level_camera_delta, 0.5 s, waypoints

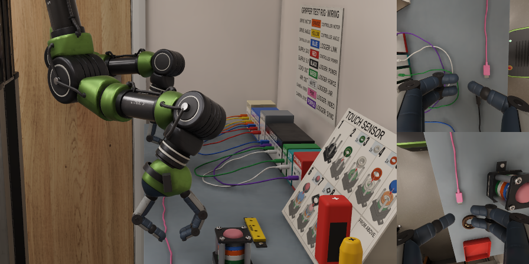R -40 444 990, 11 99 -9, 99 -10 9, 25, tips 0 -22 129, 12 21 131, -12 20 131. L -61 425 1586, 38 91 -14, -92 39 7, 15, tips 0 17 130, 12 -15 130, -12 -15 131. Base. Camera 527, 0 23 97, 100 -1 0

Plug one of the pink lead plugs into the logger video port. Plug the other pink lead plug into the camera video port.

R498501498500501500500t500500500i500500500m500500500 L466519493495480515500t500500500i500500500m500500500 B500500500
